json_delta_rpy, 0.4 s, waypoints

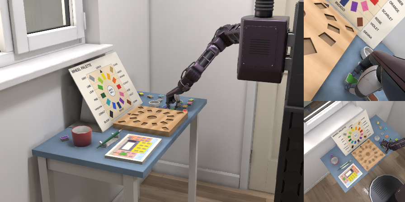R 467 -232 17, -1 0 -100, 100 -5 -1, 7, tips 13 25 104, 13 53 105, 6 37 57, -8 33 52, -17 33 47. Base. Camera -98 1393 623, 36 -88 -31, -92 -38 -1

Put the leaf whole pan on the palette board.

{"arm": {"position": {"x": 1.3, "y": 5.1, "z": 15.2}, "rotation": {"roll": 0.0, "pitch": 0.0, "yaw": 0.5}, "grip": 0.00, "thumb": {"thumb_x": 0.9, "thumb_y": 12.0, "thumb_z": -3.7}, "index": {"index_x": 1.4, "index_y": -10.9, "index_z": -3.6}, "middle": {"middle_x": 0.0, "middle_y": 0.0, "middle_z": -2.6}, "ring": {"ring_x": 0.0, "ring_y": 0.0, "ring_z": -2.3}, "little": {"little_x": -0.3, "little_y": 1.1, "little_z": -2.9}}, "base": {"forward": -0.3, "left": 0.6, "turn_left": 0.0}}
